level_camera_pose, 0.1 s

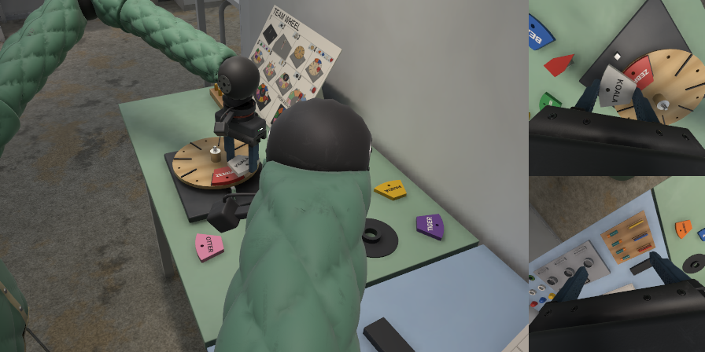R 43 419 315, 0 100 0, -15 0 99, 110. L -57 607 864, -1 100 -1, -80 0 61, 56. Base. Camera 706, 0 60 80, 100 1 0
R511605329500600500485500599110 L486652466499600499420500561056 B500500500

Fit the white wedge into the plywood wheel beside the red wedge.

L487653476500600500410500543047
